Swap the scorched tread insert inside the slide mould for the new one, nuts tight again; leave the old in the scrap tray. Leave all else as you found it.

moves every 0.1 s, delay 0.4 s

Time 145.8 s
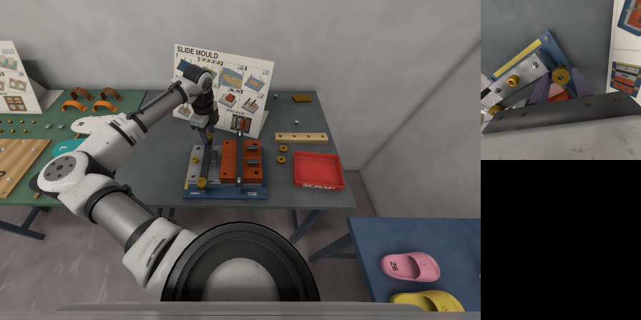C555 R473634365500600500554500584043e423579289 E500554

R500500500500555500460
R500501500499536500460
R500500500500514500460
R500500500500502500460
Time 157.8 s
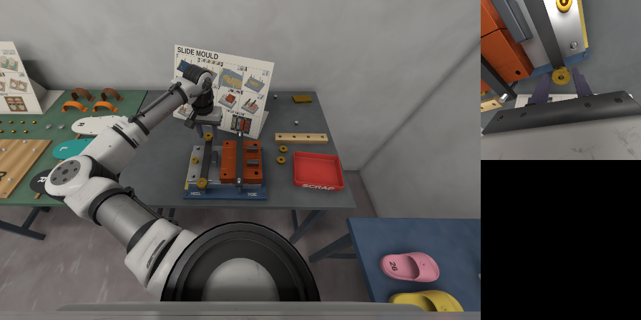C555 R472633365500600500406500534043e423582289 E500554

R500500500499559501500
R499500500500558501500
R500501500500558500500e500498500
R500500500499559500500
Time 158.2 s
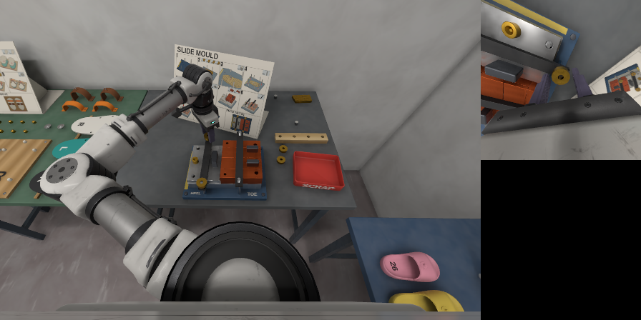C555 R473633365500600500463500593043e423580289 E500554

R500500500499559500500
R500500500500559500500e500499500
R500500500500559500500
R500500500500559500500e499496499
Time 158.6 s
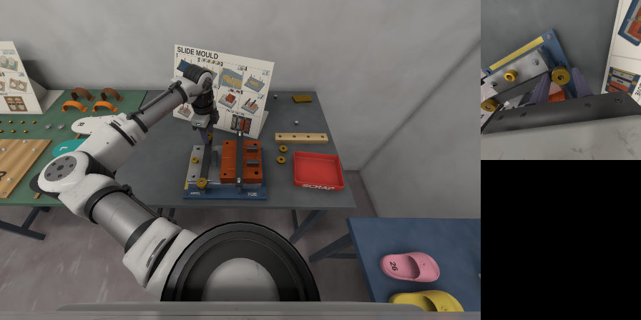C555 R472634365500600500545500589043e423579289 E500554

R500500500499555500460
R500500500500535500460
R500499500500514500460
R500500500500502500460
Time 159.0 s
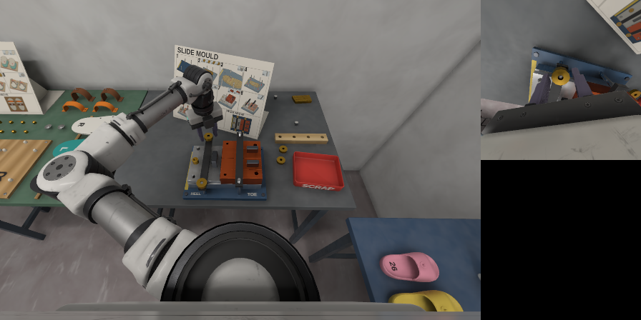C555 R473634365500600500597500525043e423579289 E500554

hold
hold
hold
hold
